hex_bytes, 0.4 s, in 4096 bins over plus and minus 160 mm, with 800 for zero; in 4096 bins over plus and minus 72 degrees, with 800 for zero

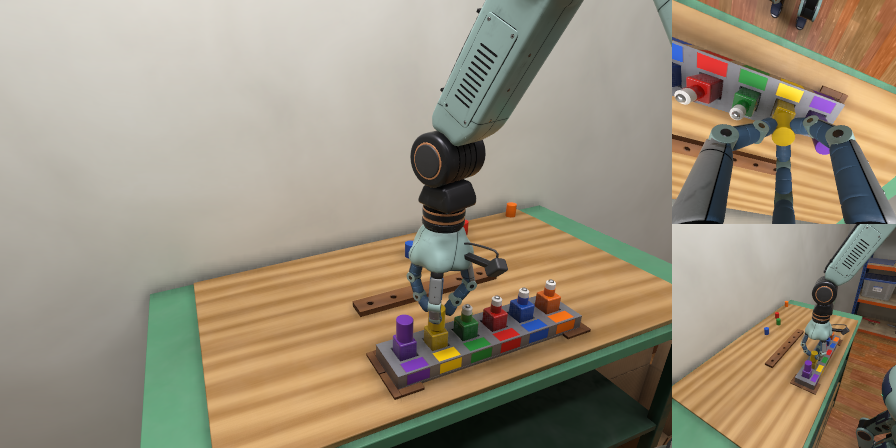R 137 416 560, -1 100 1, -98 -1 -18, 20, tips 0 -17 146, 14 8 146, -17 9 145. Base. Camera 1376, -3 42 91, 100 6 0

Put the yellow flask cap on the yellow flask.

7FF81A8067F67F4DA1F76800800800800800800800800800800800800
